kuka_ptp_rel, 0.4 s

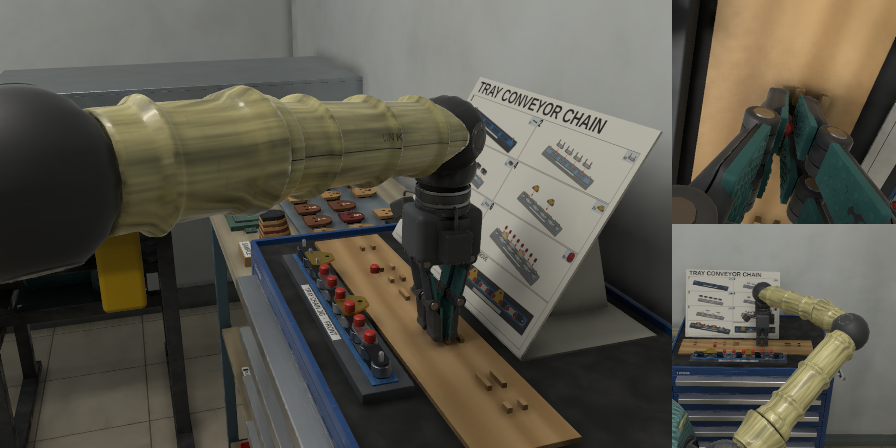R joints 120 39 61 91 -67 -81 -53, 814 -212 991, 0 0 -100, 99 12 0, 7. Torso joints 536. Camera 568 -935 1400, 15 92 -35, 99 -17 -1

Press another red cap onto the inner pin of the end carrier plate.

PTP_REL {A1 2.57, A2 -1.08, A3 1.66, A4 1.53, A5 2.02, A6 -2.29, A7 2.72}
GRIP(0.0)
